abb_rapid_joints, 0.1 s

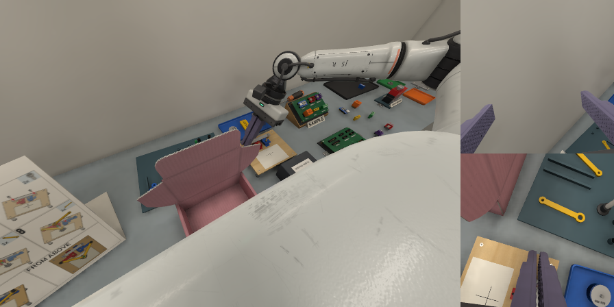R joints 100 71 -111 110 -71 65 -66, 407 -263 88, -1 39 -92, 99 13 4, 4. L joints 36 73 28 121 -73 79 0, 406 295 514, 77 -58 -28, -63 -77 -13, 128. Torso joints 390. Base. Head -30 54. Camera 133 -37 509, 50 -30 -81, -51 -86 0
T_ROB_R: MoveAbsJ [100.2,71.4,-111.1,110.2,-71.2,65.4,-65.7], vmax, fine, tool0;
T_ROB_R: g_MoveTo 4.0;
T_ROB_L: MoveAbsJ [36.0,73.0,28.1,121.4,-72.7,78.5,-0.4], vmax, fine, tool0;
T_ROB_L: g_MoveTo 128.0;
Set_torso [390.2];
Set_base [0.0,0.0,0.0];
Set_head [-30.4,54.2];

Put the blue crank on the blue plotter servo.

T_ROB_R: MoveAbsJ [97.5,64.6,-108.9,110.4,-70.3,61.5,-65.6], vmax, fine, tool0;
T_ROB_R: g_MoveTo 20.7;
T_ROB_L: MoveAbsJ [35.8,72.7,28.2,121.5,-72.9,78.6,-0.5], vmax, fine, tool0;
